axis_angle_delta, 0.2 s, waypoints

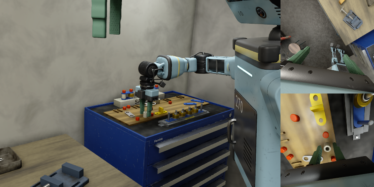R 418 -391 993, 0 0 -100, -75 67 0, 36. L 440 362 1399, 0 0 -100, 0 -100 0, 110. Base. Camera 331 850 1418, 9 -96 -26, -99 -11 6

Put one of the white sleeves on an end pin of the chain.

right position: 0.0 0.0 0.0; rotation: -0.21 -0.97 -0.14 0.1; gripper: 0.0
left position: 0.0 0.0 0.0
base: 0.0 0.0 0.0
